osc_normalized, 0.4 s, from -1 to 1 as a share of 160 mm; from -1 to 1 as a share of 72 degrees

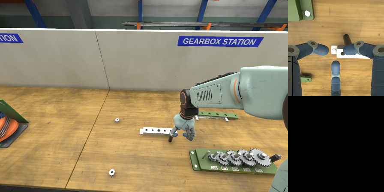R 382 46 103, -1 -1 -100, 47 88 -1, 31, tips 0 -24 132, 20 12 133, -20 11 132. Base. Camera 58 215 646, 75 4 -66, 6 -100 0

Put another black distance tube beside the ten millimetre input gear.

[0.034, 0.178, -0.080, 0.000, 0.001, -0.014, 0.56, 0.000, 0.000, 0.000, 0.000, 0.000, 0.000, 0.000, 0.000, 0.000, 0.000, 0.000, 0.000]
